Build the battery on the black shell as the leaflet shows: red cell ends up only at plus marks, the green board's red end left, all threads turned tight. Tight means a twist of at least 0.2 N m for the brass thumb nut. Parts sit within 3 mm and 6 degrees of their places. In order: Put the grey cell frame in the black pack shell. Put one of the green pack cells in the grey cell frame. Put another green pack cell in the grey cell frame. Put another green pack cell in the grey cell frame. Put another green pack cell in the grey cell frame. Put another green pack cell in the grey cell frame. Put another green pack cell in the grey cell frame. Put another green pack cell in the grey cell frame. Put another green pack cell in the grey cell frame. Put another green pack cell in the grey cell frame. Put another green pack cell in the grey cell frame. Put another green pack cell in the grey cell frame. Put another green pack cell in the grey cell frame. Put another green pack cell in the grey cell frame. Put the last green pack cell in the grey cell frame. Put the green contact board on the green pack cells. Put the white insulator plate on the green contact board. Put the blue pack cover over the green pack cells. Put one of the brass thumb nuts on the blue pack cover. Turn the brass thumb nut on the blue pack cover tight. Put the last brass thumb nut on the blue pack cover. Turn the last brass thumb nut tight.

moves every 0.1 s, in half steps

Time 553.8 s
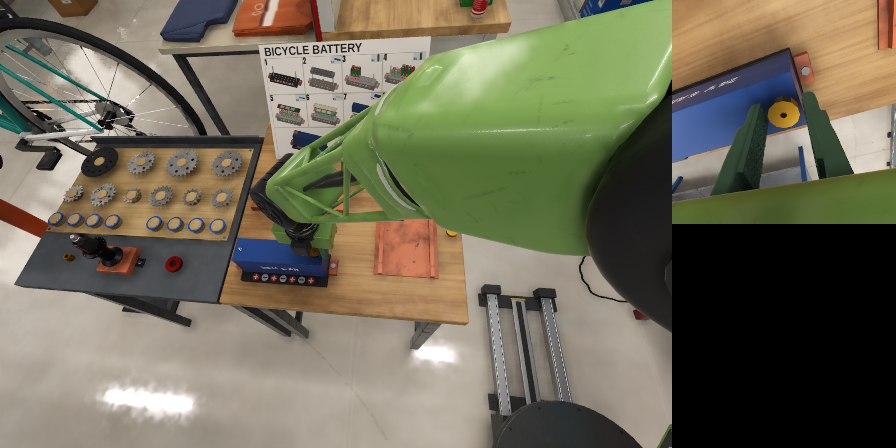C561 R470662316500600499599500488034e539522264

R500500500500418500500
R500500500500420500500
R502500501500420500500
R500500500500440500500
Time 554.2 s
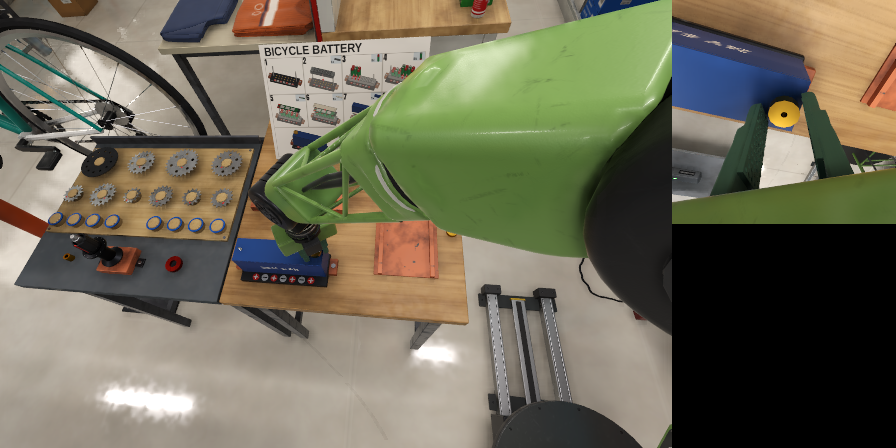C561 R470662316500600499591500541034e539522264

R500500500500474500500
hold
R500500500500500500479
hold
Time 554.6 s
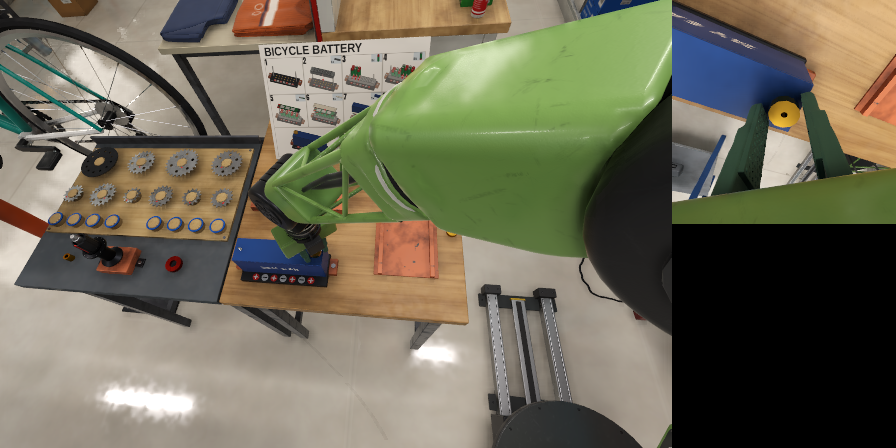C561 R470662316500600499586500551029e539522264

hold
hold
hold
hold
